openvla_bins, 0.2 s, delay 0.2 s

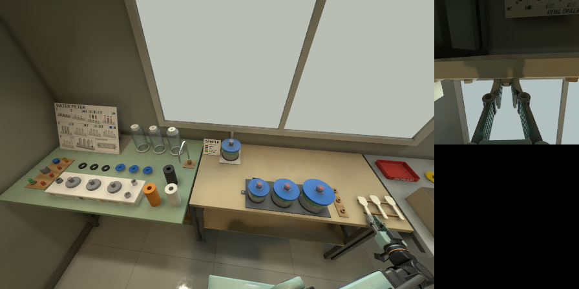R 711 340 783, 17 -47 87, -99 -11 13, 15. Base. Camera 801, 0 -74 -67

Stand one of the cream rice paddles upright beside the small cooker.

118 102 120 112 125 128 19 128 128 128
